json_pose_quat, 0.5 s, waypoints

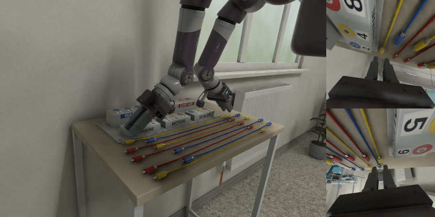R 467 -240 48, -11 -70 -70, 99 -4 -12, 18. L 473 231 50, 10 70 -70, -99 2 -11, 18. Base. Camera 10 507 284, 73 -62 -30, -63 -78 6
{"right": {"position": [0.467, -0.240, 0.048], "rotation": [0.223, 0.650, 0.656, -0.313], "gripper": 0.018}, "left": {"position": [0.473, 0.231, 0.050], "rotation": [0.310, -0.660, 0.645, 0.229], "gripper": 0.018}, "base": [0.000, 0.000, 0.000]}

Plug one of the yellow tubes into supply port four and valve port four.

{"right": {"position": [0.467, -0.239, 0.032], "rotation": [0.224, 0.647, 0.659, -0.312]}, "left": {"position": [0.475, 0.230, 0.033], "gripper": 0.017}}
